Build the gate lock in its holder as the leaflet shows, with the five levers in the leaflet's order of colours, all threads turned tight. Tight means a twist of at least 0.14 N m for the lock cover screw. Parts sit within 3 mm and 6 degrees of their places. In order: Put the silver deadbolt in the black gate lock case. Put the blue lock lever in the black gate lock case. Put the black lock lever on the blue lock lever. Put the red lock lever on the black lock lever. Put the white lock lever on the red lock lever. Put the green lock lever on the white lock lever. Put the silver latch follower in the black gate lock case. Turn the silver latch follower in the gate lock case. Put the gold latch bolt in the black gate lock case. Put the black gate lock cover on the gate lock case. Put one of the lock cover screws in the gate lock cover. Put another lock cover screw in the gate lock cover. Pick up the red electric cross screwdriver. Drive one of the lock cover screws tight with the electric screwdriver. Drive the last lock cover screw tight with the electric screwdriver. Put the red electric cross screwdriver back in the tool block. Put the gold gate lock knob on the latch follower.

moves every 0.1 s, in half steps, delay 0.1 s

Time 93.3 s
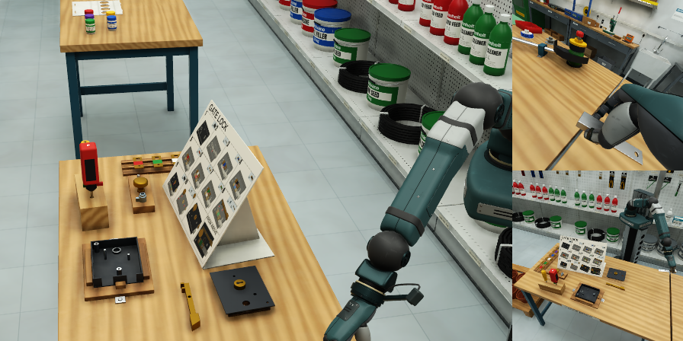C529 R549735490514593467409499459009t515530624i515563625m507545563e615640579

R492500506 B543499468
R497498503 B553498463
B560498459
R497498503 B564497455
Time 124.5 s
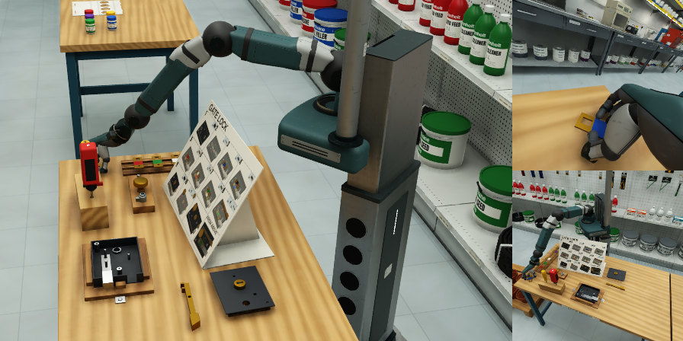C529 R385768732477592469419500558016t516522607i518561608m506544568e483658724

Rt499496500i499503500
Rt499494500i499506499
Rt498491503i498513499m500500503
Rt499492504m500499505
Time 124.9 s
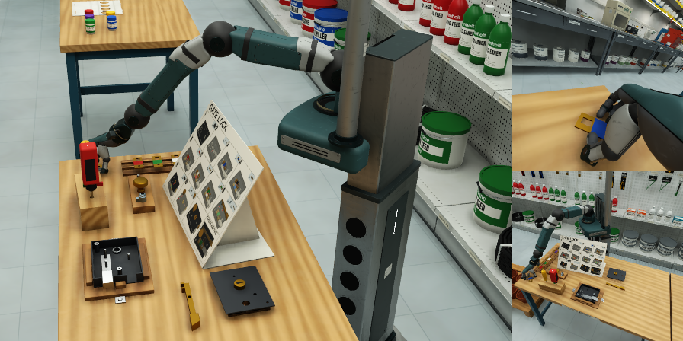C529 R385768732477592469419500558022t516518607i517565608m506544568e483658724

R500502500t499493504
Rm500500504
Rt499495502
hold
hold
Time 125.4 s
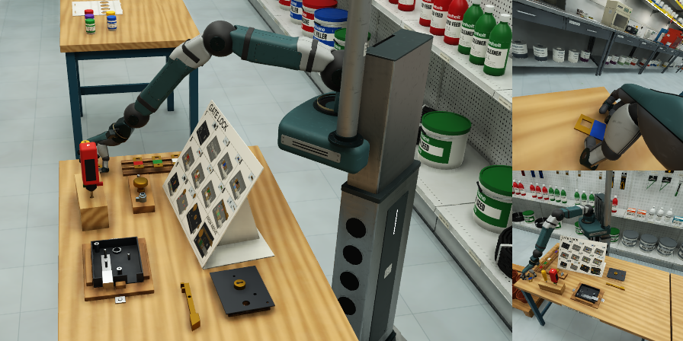C529 R385768732477592469419500558031t515513610i516575608m506544574e483658724

R506508498505494496500t501504497i500498500
R507508497508488494500t501505497
R508508499510486493500
R506506499508488494500t500504499
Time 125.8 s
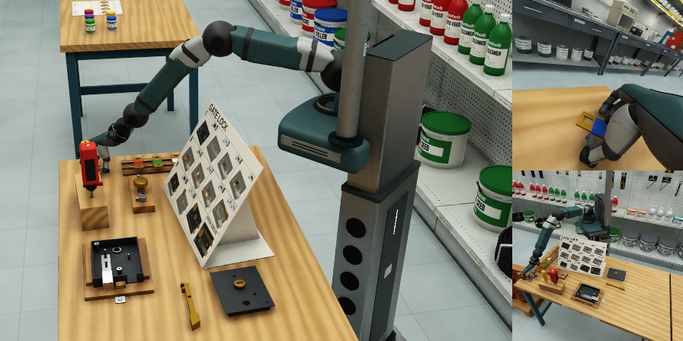C529 R386769731483595472415500553026t517517607i516573608m506544574e483658724

R504504500506492498500t499501500i500499500
Rt499503499i500497499m500500499
R500502500500500500500t499503499i501496499m500500497
hold
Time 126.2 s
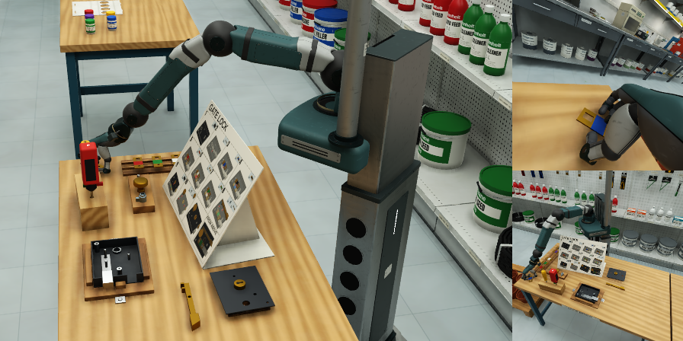C529 R386769731485595474413500550023t517520606i517571607m506544574e483657724

R500502500t500501501i500502501m500500501
Rt500503501i500496501
Rt500504501
Rt500505500
Ri501495500
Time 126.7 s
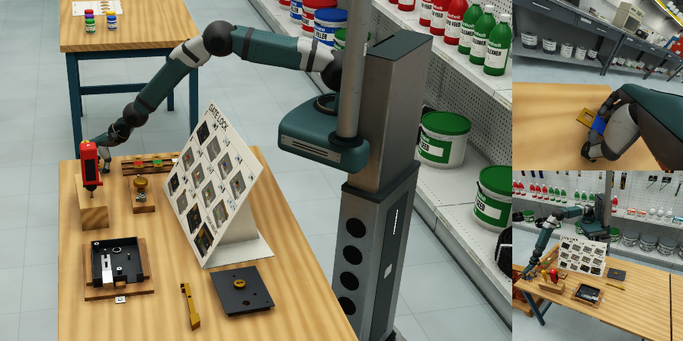C529 R387769731485595474414500550018t517523606i517568608m506544574e483657724

Rt501504500i501495500
Ri500495500
Rt500500499i500499499
Rt499502499i500497498m500500497
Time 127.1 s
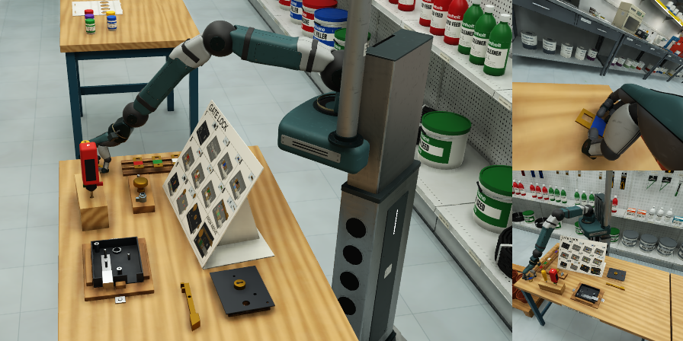C529 R386769731485595474414500550014t518525607i518564608m506544574e483657724

hold
Rt500504499i501495498m500500497
Rm500500497
hold
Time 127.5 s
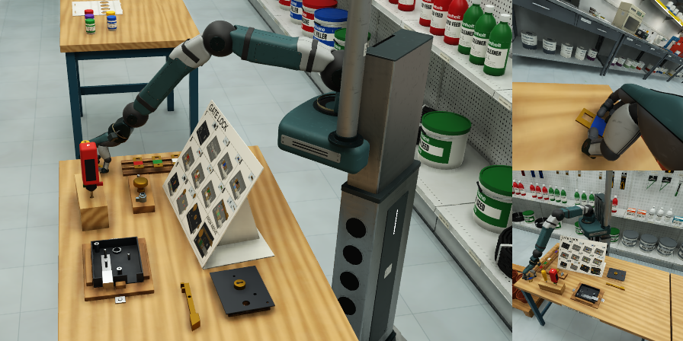C529 R386769731485595474414500550014t518526607i517565608m506544571e483657724

Rm500500497
R500502500
R500500500t499503498m500500497
R500496500
R500492500t499502498i501495498m500501497
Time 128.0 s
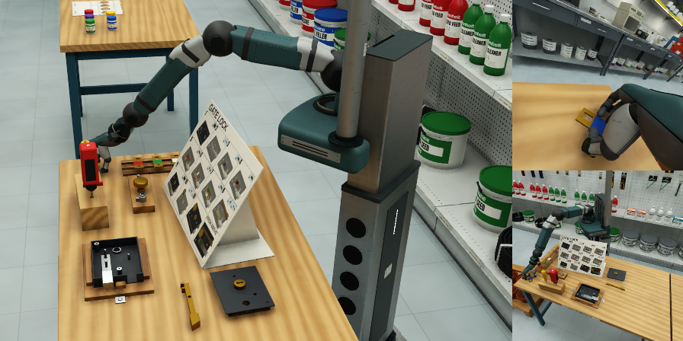C529 R386769731485595474414500550013t518526607i518565608m506544567e483657724

R500488500t498501499i500496499m500500499
R500488500m500500501
R500488500t499501499
Ri501496498m500500502
